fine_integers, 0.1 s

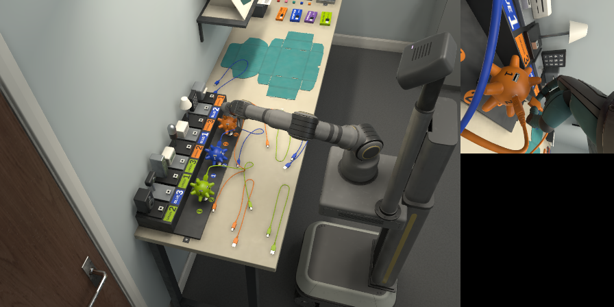R 606 -180 105, -8 -60 -80, 97 -21 6, 6, tips 14 25 90, 15 50 92, 5 37 53. Base. Camera 139 1133 1491, 23 -60 -77, -96 -28 -7
60623,-17950,10499,20596,16214,-6285,555,1379,2544,9043,1504,4980,9188,520,3737,5252,0,0,0

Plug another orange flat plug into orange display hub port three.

60645,-17822,10531,20630,16690,-6255,0,1479,2944,8943,1604,4580,8988,521,3737,5352,2,-3,0
